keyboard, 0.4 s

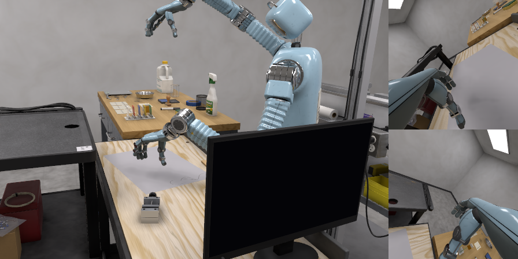R -143 8 1546, 0 100 0, -91 0 41, 108, tips 16 23 126, 25 155 127, 7 155 127, -11 156 122, -28 156 103. L -146 478 1251, 0 100 0, 79 -1 -62, 93, tips 16 -35 127, 25 -143 127, 7 -144 127, -11 -144 122, -28 -147 106. Camera 562, 1 27 96, 100 -3 0

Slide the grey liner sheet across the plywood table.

L> a9 f14 w89 e12
